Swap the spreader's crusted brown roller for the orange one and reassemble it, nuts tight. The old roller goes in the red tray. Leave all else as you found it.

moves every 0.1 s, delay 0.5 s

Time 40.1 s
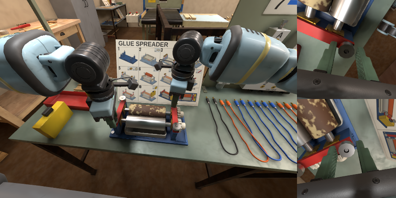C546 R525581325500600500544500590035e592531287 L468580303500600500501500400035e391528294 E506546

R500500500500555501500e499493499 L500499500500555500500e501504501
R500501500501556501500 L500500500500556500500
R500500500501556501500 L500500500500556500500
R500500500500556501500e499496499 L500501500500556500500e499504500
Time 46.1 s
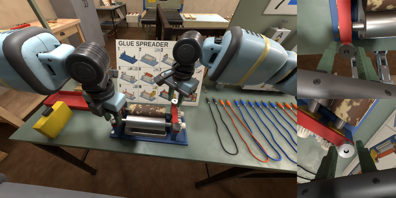C546 R525581325500600501444499583035e592532287 L468580303500600500587500451035e391524293 E506546

R500499500501555501500 L500500500500555500500e501504501
R500500500501556501500 L500500500500555500500
R500500500500556501500e500493499 L501500500500556500500
R500500500500556501500 L500501500500556500500
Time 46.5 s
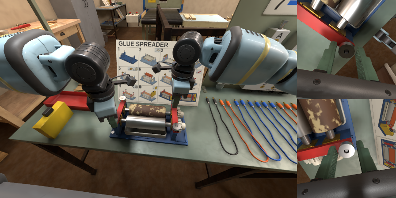C546 R525581325500600500525500597035e592531287 L468580303500600500522500402035e391527294 E506546

R500499500501556501500 L500500500500556500500e501503501
R500500500500555501500 L500500500500556500500
R500500500500555501500e499493499 L500500500500556500500
R500500500500556500500 L500500500500555500500
